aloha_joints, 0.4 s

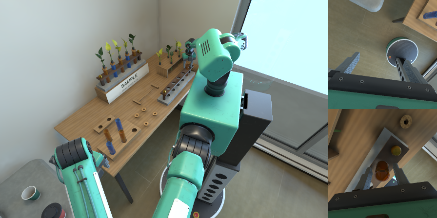R joints 81 107 -100 96 -89 71 -134, 313 -730 977, 1 0 -100, -85 -53 -1, 52. L joints 5 92 19 128 107 -108 41, 365 432 1222, 0 0 -100, 0 -100 0, 110. Torso joints 732. Base. Camera 66 548 1852, 23 -62 -75, -94 -35 0
[0.088, 1.599, 0.340, 2.241, 1.871, -1.884, 0.722, 1.00, 1.416, 1.873, -1.745, 1.673, -1.558, 1.236, -2.334, 0.47, 0.732, 0.000, 0.000, 0.000]

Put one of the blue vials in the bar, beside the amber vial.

[0.089, 1.598, 0.340, 2.241, 1.870, -1.885, 0.722, 1.00, 1.466, 1.902, -1.675, 1.707, -1.566, 1.355, -2.335, 0.47, 0.732, 0.000, 0.000, 0.000]
